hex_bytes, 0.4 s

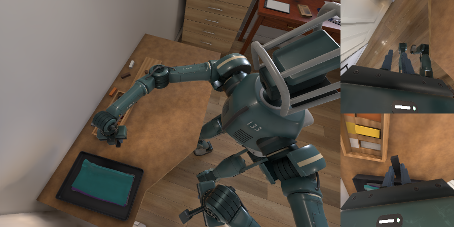R -210 733 250, -1 100 1, 100 1 8, 17. L 140 627 -3, 0 100 0, -16 0 99, 24. Base. Camera 808, 4 88 48, 100 -5 0

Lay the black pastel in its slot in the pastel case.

A0E83D7BD7FC7F24F1DD1800800800800800800C74800800800
